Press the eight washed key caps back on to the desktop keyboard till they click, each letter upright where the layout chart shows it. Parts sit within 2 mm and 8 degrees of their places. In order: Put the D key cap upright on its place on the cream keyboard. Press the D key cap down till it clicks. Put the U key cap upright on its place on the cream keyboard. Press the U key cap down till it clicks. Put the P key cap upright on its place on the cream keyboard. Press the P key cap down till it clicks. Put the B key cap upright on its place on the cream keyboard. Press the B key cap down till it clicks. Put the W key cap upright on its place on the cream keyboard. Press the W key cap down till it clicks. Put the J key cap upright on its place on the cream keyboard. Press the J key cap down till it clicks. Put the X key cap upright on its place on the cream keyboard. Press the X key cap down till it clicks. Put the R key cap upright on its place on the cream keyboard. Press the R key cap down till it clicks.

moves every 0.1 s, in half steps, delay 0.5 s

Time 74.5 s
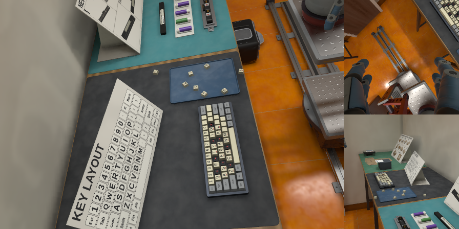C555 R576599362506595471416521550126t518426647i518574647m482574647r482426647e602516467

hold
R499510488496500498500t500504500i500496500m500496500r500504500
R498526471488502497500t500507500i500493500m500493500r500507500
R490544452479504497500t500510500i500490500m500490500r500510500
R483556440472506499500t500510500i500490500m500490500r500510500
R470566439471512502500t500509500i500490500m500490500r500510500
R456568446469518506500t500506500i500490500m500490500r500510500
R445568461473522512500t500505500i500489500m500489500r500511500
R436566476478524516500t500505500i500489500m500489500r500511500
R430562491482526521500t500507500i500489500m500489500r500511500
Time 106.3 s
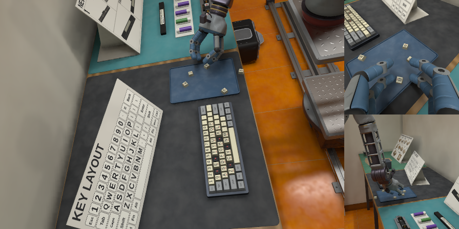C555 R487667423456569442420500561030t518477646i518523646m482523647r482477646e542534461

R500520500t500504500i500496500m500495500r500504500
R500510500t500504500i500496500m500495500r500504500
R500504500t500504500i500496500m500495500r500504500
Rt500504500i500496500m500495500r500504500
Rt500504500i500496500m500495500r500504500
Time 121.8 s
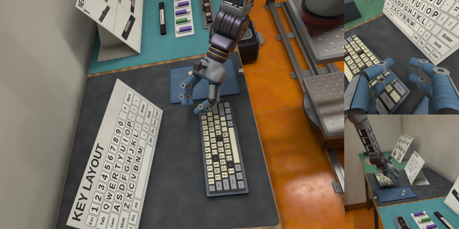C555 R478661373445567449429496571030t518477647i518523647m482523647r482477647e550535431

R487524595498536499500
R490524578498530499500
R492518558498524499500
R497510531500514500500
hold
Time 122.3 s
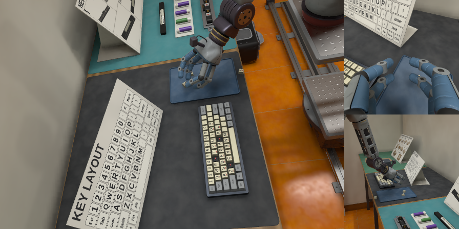C555 R475662400432566469458498591030t518477647i518523647m482523647r482477647e549534437

R500500500
hold
hold
hold
R500514500500502500500
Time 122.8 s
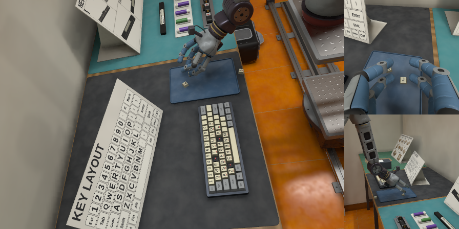C555 R473667417427566483477500597030t518477647i518523647m482523647r482477647e545535439

R499526502t500502500i500498500m500498500r500503500
R497528501500502500500t500505500i500495500m500495500r500506500
R499522502t500505500i500495500
R500516500t500505500i500495500m500495500r500506500
R500510500t500505500i500495500m500495500r500506500
R500506500t500505500i500495500m500495500r500506500
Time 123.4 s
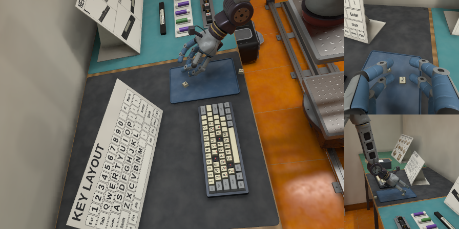C555 R473669417427566484478500598030t518477647i518523647m482523647r482477647e543537438

Rt500505500i500495500m500495500r500506500
Rt500505500i500495500m500495500r500506500
Rt500505500i500495500m500500499r500502499
Rt500505500i500495500m500500499
Rt500505500i500494500
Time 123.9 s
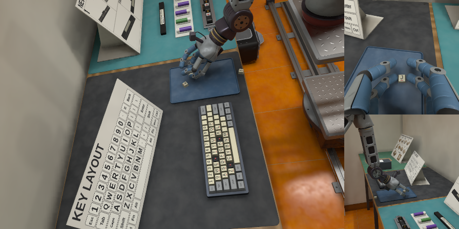C555 R472673417427566484479500598015t518485647i518516647m482516647r482485647e540540436

R500496500t500504500i500494500
R500486500t500502499i500496498m500495499r500507498
R500472500t500503497i500494496m500493497r500509497
R502466501t500505497i500493496m500491497r500510497
R500474500
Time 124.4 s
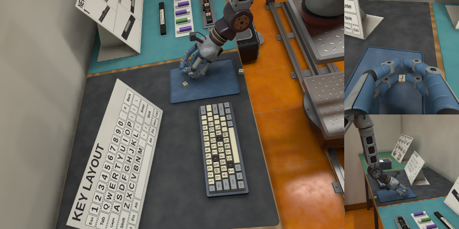C555 R472673417427566484479500598000t518493647i518509647m482515647r482486647e540540436

Rm500491498
hold
hold
hold
R510488467500502500500t500504499i500494498m500492497r500508497
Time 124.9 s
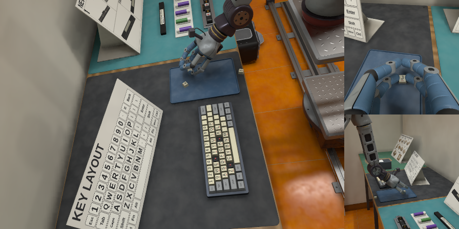C555 R473668417427566484479500598000t518494646i518506646m482514646r482488647e544536438

R519478432500506500500i500495498m500493497r500507497
R527476407500506500500t500503499m500494498r500507498
R528482401500508500500i500496498
R530486397500508500500r500506498
R530492397500508500500
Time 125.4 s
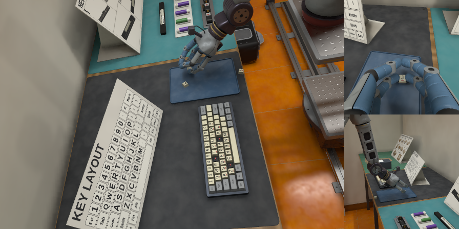C555 R473667416427566484479500598000t518494646i518506646m482514647r482488647e546535438

R530496397498508499500t500502499i500496499m500494498
R530500395498508499500
R530502397500506500500
R530504397500506500500m500495498
R530506397500508500500
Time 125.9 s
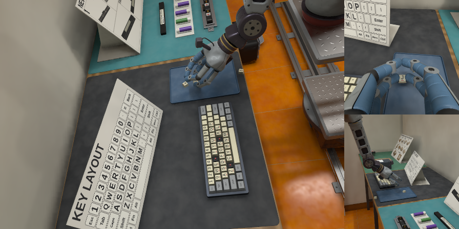C555 R479662391426566489485499599000t518494646i518507646m482514647r482488647e557535423

R530510397500508500500
R526512406500506500500
R521514422498506499500
R513508455
R505502485500500500500
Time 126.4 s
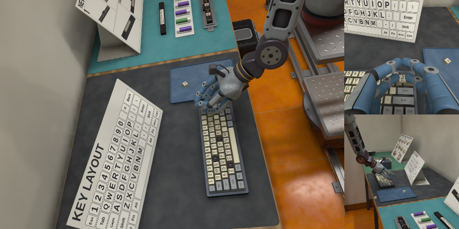C555 R486662367425566494491500600000t518494647i518507647m482514647r482488647e562539410

hold
hold
hold
R500506500500498500500
R500510500500496500500
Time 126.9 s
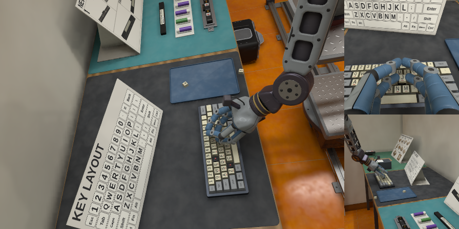C555 R492664345425566498498500600000t518494647i518507647m482515647r482488647e566548397

R499512502
R501510503
R500508500
R501506498r500505498
R501502498t500498500i500501499m500498499r500501499
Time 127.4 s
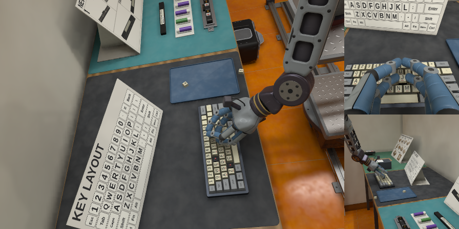C555 R492665345425566497496500600000t518494647i518507647m482515647r482488647e565548397

R500500500t500489500i500510499m500504499r500494499
R501498503502500501500t500484500i500515500m500508500r500490500
R501496507504500500500i500514501m500508500r500490500
R503494514509500500500
R501494522513500501500i500504500m500502500r500497500
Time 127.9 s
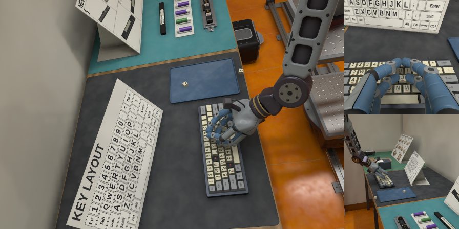C555 R492667345425566497495500600000t518494647i518507647m482515647r482488647e565549396

R504496521513500501500t500499500
R502498516509500500500
R500504509504500500500
R500508504502500501500
R500510500
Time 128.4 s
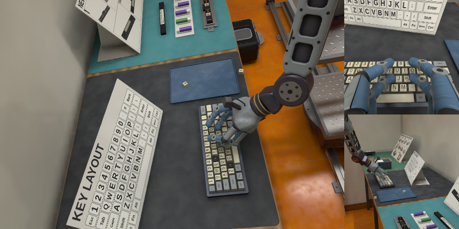C555 R492666347425566500495495600028t518478647i518522647m482523647r482477647e565548397

R500510500
hold
hold
R511488514
R524470530498502499500r500498501
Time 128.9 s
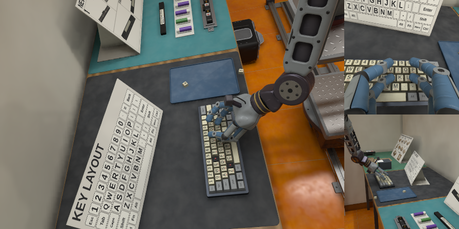C555 R493666350425566503495490599030t518477647i518523647m482523647r482478646e565548397

R539468550496504498500
R549484567495504498500
R557494575495506498500r500501500
R558500578495506498500
R557510575495506498500
R555518574493506497500
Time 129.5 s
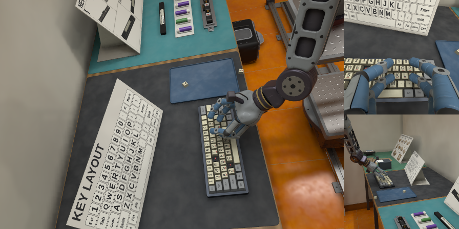C555 R496663354425566503496491600030t518477647i518523647m482523647r482477647e569543401

R548528565495506498500
R539530552496504498500
R523522527498502499500
R509508510r500499500
hold
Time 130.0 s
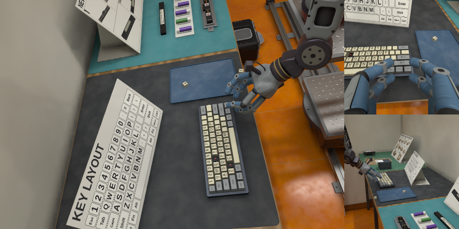C555 R511663374426567502500497600030t518477647i518523647m482523647r482477647e575535410

hold
B500496500
B500484500
B500468500
B500454500
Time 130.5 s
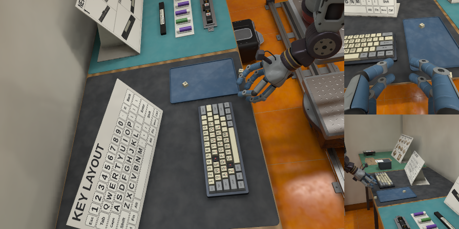C555 R518668383427568502503500600030t518477647i518523647m482523647r482477647e576535409

B500448500
B499449500
B499458500
B500472500
hold
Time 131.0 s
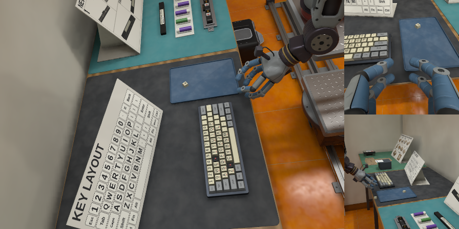C555 R518668392427568502503500600030t518477647i518523647m482523647r482477647e575535420

hold
hold
hold
hold
hold
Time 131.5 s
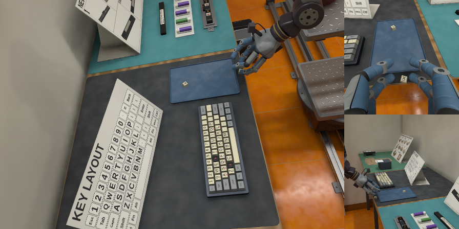C555 R517668414427568502503500600030t518477647i518523647m482523647r482477647e575535439

R497514501500504500500
R497526503500506500500t500502500i500498500m500498500r500502500
R497528503t500505500i500495500m500495500r500506500
R499522502t500505500m500495500
R500516500t500505500i500495500m500495500r500506500
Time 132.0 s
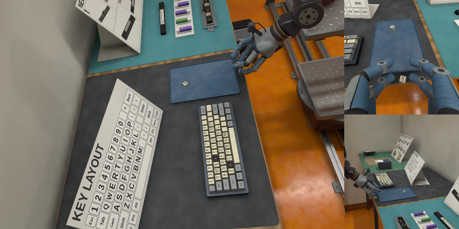C555 R517668413427568502503500600030t518477647i518523647m482523647r482477647e575535438

R500510500t500505500i500495500m500495500r500506500
Rt500505500i500495500m500495500r500506500
Rt500505500i500495500m500494500r500506500
R499506502t500505500i500495500m500494499r500507499
R499506502500502500500t500505500i500495500m500494500r500508499
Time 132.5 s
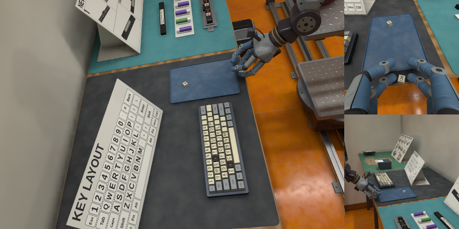C555 R517673413427568504505500600021t518482647i518519647m482519647r482482647e573539434

Rt500505500i500495500m500499500r500503499
R498504504t500505500i500495500
R498498504t500504500i500495500
R499488502t500502499i500497498m500494498r500507498
R500474500t500503498i500494497m500491497r500510497
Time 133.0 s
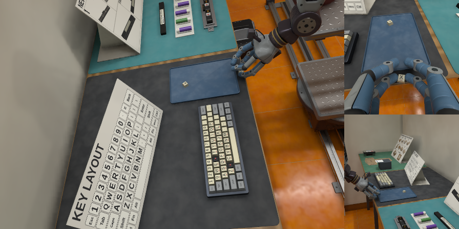C555 R517674413427568504506501600005t518490647i518511647m482514647r482485648e572540433

R500466500r500510497
R500474500t500503498
R500490500
hold
hold
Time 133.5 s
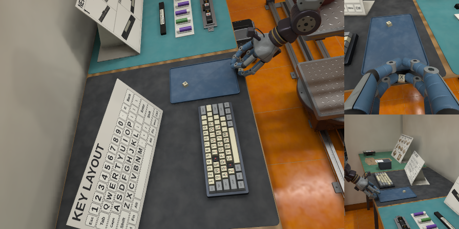C555 R517672414427568504506500600000t518494647i518507647m482513647r482486647e573539434

R493490471500498500500i500496498m500492497r500507497
R488480438500496500500t500502499m500493497
R484476417500494500500i500497498r500506497
R482478407500494500500i500497499m500494498r500506498
R480482400500494500500t500502499i500498499
R479486397500494500500r500506498
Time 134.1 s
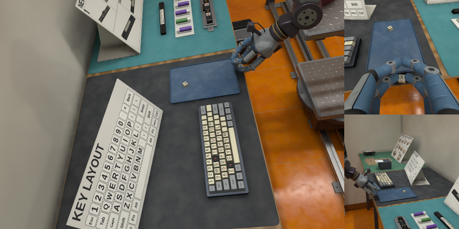C555 R516668413427568504506500600000t518494646i518507646m482513647r482487647e575535438

R479492399500494500500t500501500
R480496400498492499500
R481500398497492501500r500505498
R481500398499494502500
R479500397500494500500
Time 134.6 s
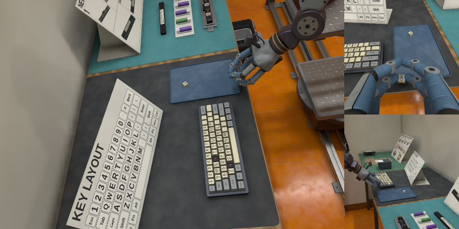C555 R512663392427568501502500600000t518494646i518507646m482513647r482486647e576538434

R479500399500492500500
R478504401i500498499
R480506400497494501500
R480508400497492501500
R481510402500492500500m500495498
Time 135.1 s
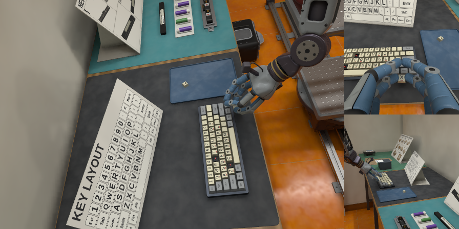C555 R506662362427568497496500600000t518494646i518507646m482513647r482486647e573549421

R484512417500494500500
R488510438
R493504466497496501500
hold
hold
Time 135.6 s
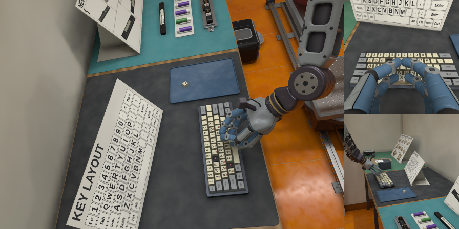C555 R500663335427568493490500600000t518494646i518507646m482513647r482486647e570565409

hold
hold
R500504500500502500500
R498510499500504500500
R498512499500504500500
